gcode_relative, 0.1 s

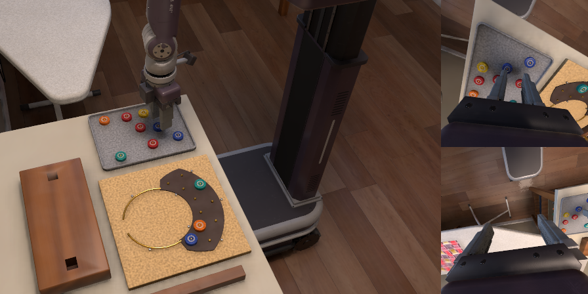R 318 -146 234, 0 0 -100, 0 100 0, 94. L 410 173 55, 1 1 -100, -25 97 1, 32. Base. Camera 639 991 924, -29 -60 -75, -93 36 7

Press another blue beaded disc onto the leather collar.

T2 G91 G1 X0.3 Y-4.2 Z-3.0
